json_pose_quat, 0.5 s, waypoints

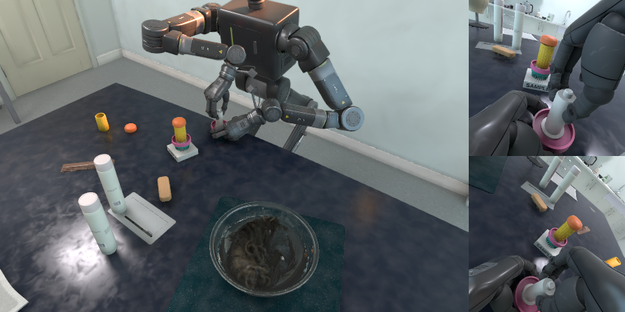R 345 64 91, -1 1 -100, 99 -13 -1, 20, tips 14 29 124, 24 63 125, 7 64 125, -10 42 56, -22 42 51. L 346 65 20, 2 -79 -61, -100 0 -3, 50, tips 15 -12 124, 24 -79 125, 6 -76 125, -10 -43 56, -22 -42 51. Base. Camera 1103 758 765, -59 -48 -65, -64 77 1
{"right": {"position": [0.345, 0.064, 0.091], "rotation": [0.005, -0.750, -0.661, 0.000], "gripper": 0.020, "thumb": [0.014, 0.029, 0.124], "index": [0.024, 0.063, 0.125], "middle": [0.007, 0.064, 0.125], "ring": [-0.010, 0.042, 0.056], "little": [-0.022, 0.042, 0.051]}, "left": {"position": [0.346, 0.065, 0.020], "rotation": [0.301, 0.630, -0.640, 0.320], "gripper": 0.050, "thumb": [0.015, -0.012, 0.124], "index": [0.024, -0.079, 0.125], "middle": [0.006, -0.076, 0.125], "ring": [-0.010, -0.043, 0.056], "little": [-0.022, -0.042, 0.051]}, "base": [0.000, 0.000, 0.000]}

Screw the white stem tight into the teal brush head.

{"right": {"position": [0.345, 0.064, 0.090], "rotation": [0.001, -0.938, -0.346, 0.003], "gripper": 0.005, "thumb": [0.015, 0.036, 0.123], "index": [0.023, 0.059, 0.125], "middle": [0.006, 0.060, 0.124], "ring": [-0.011, 0.043, 0.055]}, "left": {"rotation": [0.300, 0.631, -0.640, 0.320], "gripper": 0.035, "thumb": [0.016, -0.023, 0.124], "index": [0.023, -0.071, 0.125], "middle": [0.006, -0.072, 0.124]}}
